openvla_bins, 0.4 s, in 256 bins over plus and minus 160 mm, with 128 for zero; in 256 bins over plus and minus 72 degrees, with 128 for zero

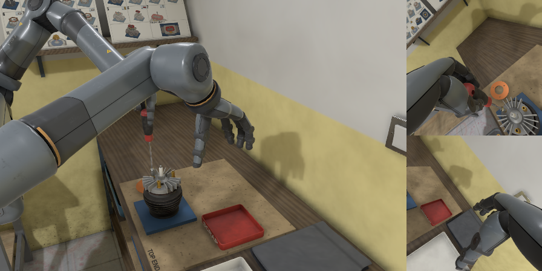R 30 30 681, 1 90 44, 68 -33 66, 96, tips 17 -13 122, 29 106 123, 6 107 125, -18 107 121. L -164 -50 1014, 1 90 43, 31 41 -86, 25, tips 17 -27 123, 25 -67 124, 6 -71 124, -13 -42 58. Base. Camera 738, -2 -90 -43

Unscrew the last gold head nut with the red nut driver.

128 128 128 128 128 128 255 128 128 128 128 128 128 128 128 128 128 128 128 129 128 128 128 128 128 28 128 128 128 128 128 128 128 128 128 128 128 128 128 128 128
